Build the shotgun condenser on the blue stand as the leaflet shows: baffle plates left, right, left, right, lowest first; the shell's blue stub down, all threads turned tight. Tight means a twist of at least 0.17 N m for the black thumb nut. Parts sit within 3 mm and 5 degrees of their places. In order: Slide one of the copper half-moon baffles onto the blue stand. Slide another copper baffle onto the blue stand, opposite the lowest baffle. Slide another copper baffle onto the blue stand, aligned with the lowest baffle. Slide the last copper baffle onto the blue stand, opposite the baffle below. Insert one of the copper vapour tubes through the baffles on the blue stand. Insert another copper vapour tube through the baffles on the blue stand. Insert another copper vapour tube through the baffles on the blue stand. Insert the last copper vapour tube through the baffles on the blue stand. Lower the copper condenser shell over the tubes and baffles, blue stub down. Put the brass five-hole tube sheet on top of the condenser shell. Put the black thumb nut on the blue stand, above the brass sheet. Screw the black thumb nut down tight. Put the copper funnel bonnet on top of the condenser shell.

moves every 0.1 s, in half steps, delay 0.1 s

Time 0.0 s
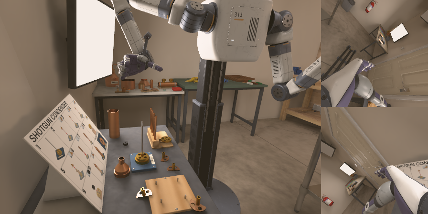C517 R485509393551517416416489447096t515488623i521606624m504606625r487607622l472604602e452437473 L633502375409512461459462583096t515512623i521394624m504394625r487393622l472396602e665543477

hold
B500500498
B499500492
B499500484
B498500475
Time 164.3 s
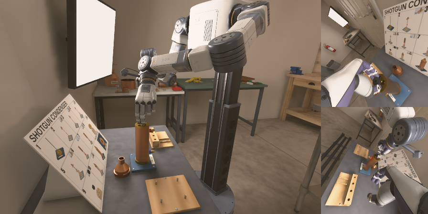C517 R485552469500600499488499401035t515521624i524571625m507572625r490540566l478539560e514543558 L482561412500600499528501596016t516473625i523441626m506442625r490459557l478460552e551494384

L498500501502616499500e568450440
L498500501502618499500e573448444
L501500502500618500500t499481494i498511496m500508496r500498499e564442453
L501502502501620502500
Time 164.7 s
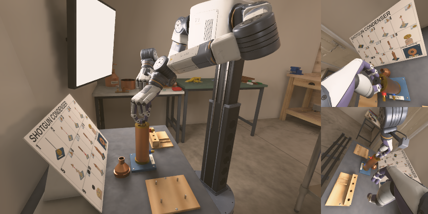C517 R485552469500600499488499401035t515521624i524571625m507572625r490540566l478539560e514543558 L482561412501600499585500552016t516473624i524441626m506442625r490458557l478459551e561486375

L501502502503606500500
L503500500502586499500e505438486
L503502500502570499500
L504502502502564499500e451412511
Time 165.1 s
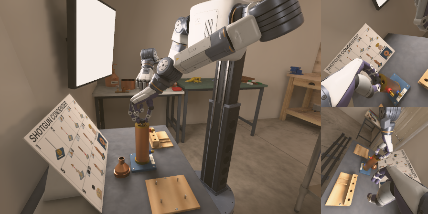C517 R485552469500600499488499401035t515521624i524571625m507572625r490540566l478539560e514543558 L482561412500600499599500485016t515472624i524440626m506441625r490457556l478459551e567474369

L503500500502548499500t499483495m500510496
L502500499502526499500
L503500498502514499500e461456521
L504502499500512497500e471464519
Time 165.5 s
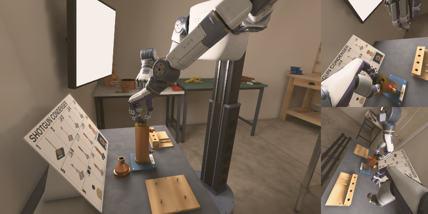C517 R484552469500600499488499401035t515521624i524571625m507572625r490540566l478539560e514543558 L482561413500600500590500457016t514472624i524441626m506440626r490457556l478459551e558459372

Re499498498 L503502498499512498500e473472517
L502502499500512500500e494492505
L502500499500512500500e514526489
L500500497499512498500
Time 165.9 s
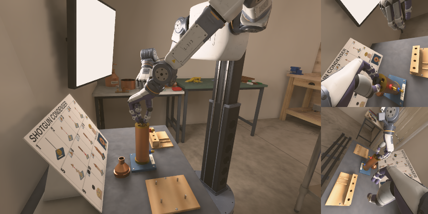C517 R485552469500600499488499401035t515521624i524571625m507572625r490540566l478539560e514543558 L482561413500600500585500448017t514472624i523441626m506441626r490457556l478459551e554456374

L502502496499512498500t502482495
L502502496500512500500
R500500500 L502500496502512499500
L502500496500512497500
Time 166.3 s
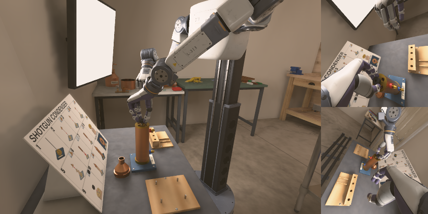C517 R485552469500600499488499401035t515521624i524571625m507572625r490540566l478539560e515542558 L482561413499600500580500440016t515472624i524441626m506441626r490457556l478459551e560463371

L500500497499512498500
L500500497500512500500
L503500498500512500500
L503500498502514499500
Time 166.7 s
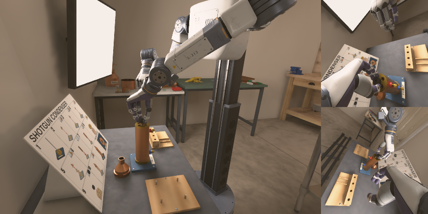C517 R485552469500600499488499401035t515521624i524571625m507572625r490540566l478539560e515542558 L482561413499600499574500433016t515472624i524440626m506441626r490457556l478459551e562467371

L502502496500514497500
L502500496500516497500
L503502498499542498500
L503502498499574498500
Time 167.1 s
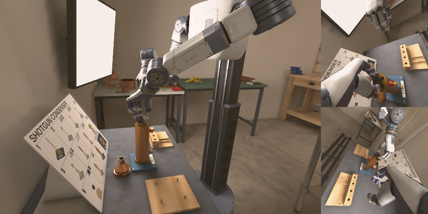C517 R485552469500600499488499401035t515521624i524571625m507572625r490540566l478539560e515542558 L482561413500600499562499421016t515472624i524440626m506441626r490457556l478459551e562473371

L503502498500598497500
L502502496500610497500
L502502496502616499500e414524556
L502502496500618497500
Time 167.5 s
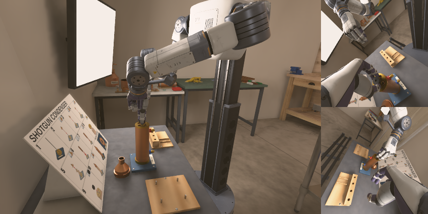C517 R485552469500600499488499401035t515521624i524571625m507572625r490540566l478539560e515542558 L482561413499600499502499400016t515472624i524440626m506441626r490457556l478459551e554480377

L502500496500594497500
L500500497500548497500
L500500497499514498500t500491498i499506498m500506498
Lt499500500i500501500m500500501
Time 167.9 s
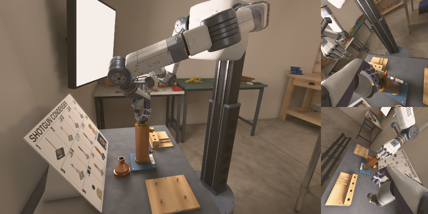C517 R485552469500600499488499401035t515521624i524571625m507572625r490540566l478539560e514543558 L482561413500600500451500413017t515472624i524440626m506441626r490457556l478459551e541482387

Lt500502500i500498500m500498500
Lt500504500i500496500m500496500
Lt501506500i500490500m500491499r500501502l500500501
Lt500503500i500491499m500491499r500504503l500501504
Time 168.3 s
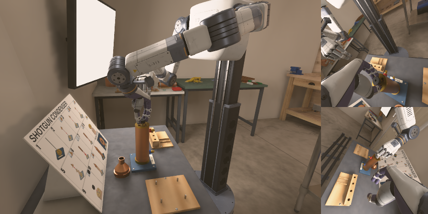C517 R485552469500600499488499401035t515521624i524571625m507572625r490540566l478539560e514543558 L482561412500600500451500413027t515477625i524435626m506435626r490457556l478459551e540482387

Lt500499500i500495499m500494499r500501505l500501503
Li500500499m500499500r500501503l501502505
L500500500500474500500i500501500m500501500r500500502l501500503e515494484
L498502501500430500500r500499504l500500503
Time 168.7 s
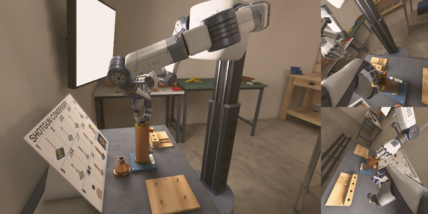C517 R485552469500600499488499401035t515521624i524571625m507572625r490540566l478539560e514543558 L482561413500600500456500410031t515476625i524431625m506430625r490459561l478460557e541482386

L500500497498396501500m500501500r500499504l500500502e581490438
L502498499501384502500l501501502
L502498499501386502500r500501501l501500501e587476446
L498500501501394502500r500501501l500500501
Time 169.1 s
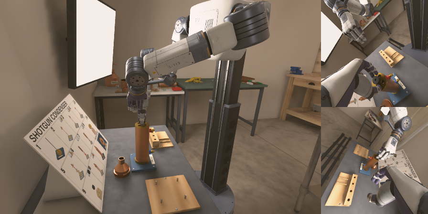C517 R485552468500600499488499401035t515521624i524571625m507572625r490540566l478539560e514543558 L482562412501600499531499405030t515476625i524431625m506431625r490459565l479461559e558479374

L496498501501406502500e541452472
L498498501501432502500
L500498500501458502500
L500500500500472500500
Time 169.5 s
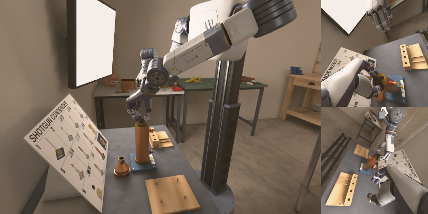C517 R485552469500600499488499401035t515521624i524571625m507572625r490540566l478539560e514543558 L482561412500600500573500432030t515476625i524431625m506431625r490459565l478461560e563470370

L500500500500474500500
L498500501500474500500
L500500500500474500500
L500500500500474500500e474454512
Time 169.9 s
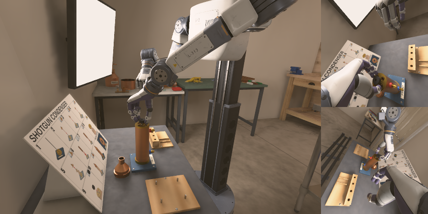C517 R485552468500600499488499401035t515521624i524571625m507572625r490540566l478539560e514543558 L482561412500600500585500447030t515476625i524431625m506431625r490459565l478461560e559462372

L500500500500474500500e491478504
L502500503500474500500
L501500502500462500500
L500502497500446500500e554582482
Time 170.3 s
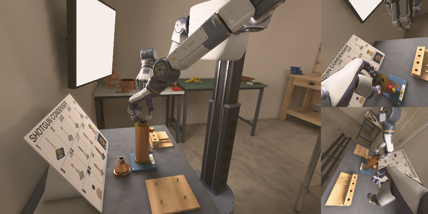C517 R485552469500600499488499401035t515521624i524571625m507572625r490540566l478539560e514543558 L482561413501600500594499465030t515476625i524431625m506431625r490459565l478461560e562465370

L498500494500436500500
L496498495498428501500
L497500500498410501500e499566513
L499500498498392501500
